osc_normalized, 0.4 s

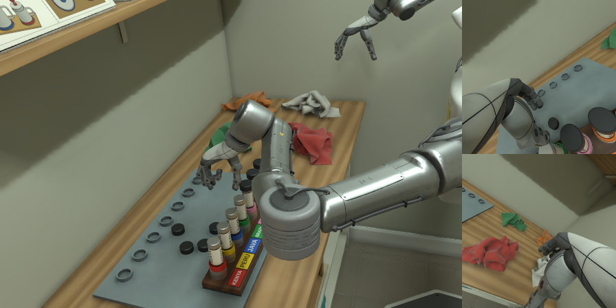R 471 -399 1102, 0 0 -100, 100 0 0, 104, tips 9 -10 133, 25 112 135, 7 113 135, -11 113 131. L 633 280 963, -1 0 -100, -98 -18 1, 52, tips 13 -17 134, 25 -85 135, 7 -85 135, -11 -44 71. Base. Camera 64 1085 1602, 48 -73 -49, -86 -49 -12

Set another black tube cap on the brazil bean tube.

[0.000, 0.000, 0.000, 0.000, 0.000, 0.000, -1.00, 0.000, 0.000, 0.000, 0.000, 0.000, 0.000, 0.000, 0.000, 0.000, 0.000, 0.000, 0.000, 0.423, 0.233, -0.334, 0.005, -0.008, 0.117, 0.00, 0.000, 0.000, 0.000, 0.000, 0.000, 0.000, 0.000, 0.000, 0.000, 0.000, 0.007, 0.004, 0.000, 0.000, 0.000]
